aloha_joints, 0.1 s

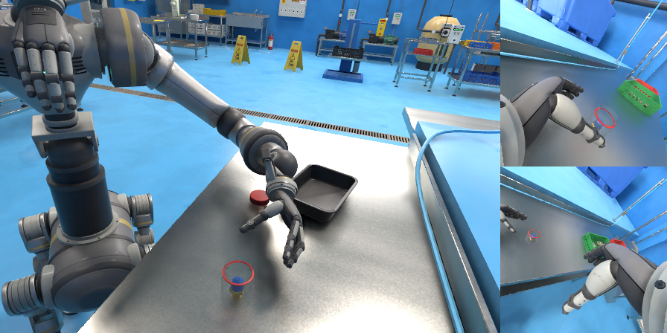R joints 136 16 -84 116 -96 97 -81, 493 59 324, 0 0 -100, 100 0 0, 81, tips 13 -10 103, 18 89 104, 3 90 105, -11 90 102, -24 88 86. L joints 27 52 -6 94 95 -32 31, 663 322 86, 34 -86 -37, -93 -37 0, 81, tips 13 10 103, 18 -89 104, 3 -90 105, -11 -90 102, -24 -88 86. Torso joints 202. Camera 1003 96 461, -77 42 -48, 44 89 7
[0.466, 0.902, -0.104, 1.636, 1.662, -0.567, 0.547, 1.00, 0.013, 0.010, 0.103, 0.018, -0.089, 0.104, 0.003, -0.090, 0.105, -0.011, -0.090, 0.102, -0.024, -0.088, 0.086, 2.367, 0.285, -1.461, 2.021, -1.684, 1.695, -1.422, 1.00, 0.013, -0.010, 0.103, 0.018, 0.089, 0.104, 0.003, 0.090, 0.105, -0.011, 0.090, 0.102, -0.024, 0.088, 0.086, 0.202]

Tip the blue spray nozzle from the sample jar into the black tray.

[0.466, 0.877, -0.114, 1.618, 1.658, -0.558, 0.519, 1.00, 0.013, 0.010, 0.103, 0.018, -0.089, 0.104, 0.003, -0.090, 0.105, -0.011, -0.090, 0.102, -0.024, -0.088, 0.086, 2.367, 0.285, -1.461, 2.021, -1.684, 1.695, -1.422, 1.00, 0.013, -0.010, 0.103, 0.018, 0.089, 0.104, 0.003, 0.090, 0.105, -0.011, 0.090, 0.102, -0.024, 0.088, 0.086, 0.202]
